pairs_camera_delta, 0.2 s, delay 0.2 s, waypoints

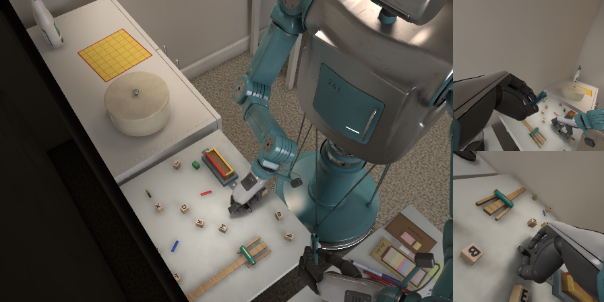R 54 157 1112, 2 54 84, -85 44 -27, 11, tips 17 29 107, 18 66 108, 6 44 74. L 166 194 728, -25 -33 91, 97 -9 23, 8, tips 17 -36 124, 25 -59 125, 8 -59 125. Base. Camera 1020, -2 -55 -84

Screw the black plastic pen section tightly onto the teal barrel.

R: position x=+1 y=+5 z=+7 rotation rx=-0.2 ry=+0.0 rz=+0.0 grip=-1 thumb thumb_x=+0 thumb_y=+2 thumb_z=+0 index index_x=+0 index_y=-2 index_z=+0 middle middle_x=+0 middle_y=+0 middle_z=+0 | L: position x=+0 y=+0 z=+0 grip=-8 thumb thumb_x=+4 thumb_y=-28 thumb_z=-13 index index_x=-3 index_y=+15 index_z=-6 middle middle_x=-2 middle_y=+14 middle_z=-7 | base forward=+0 left=-1 turn_left=+0.0
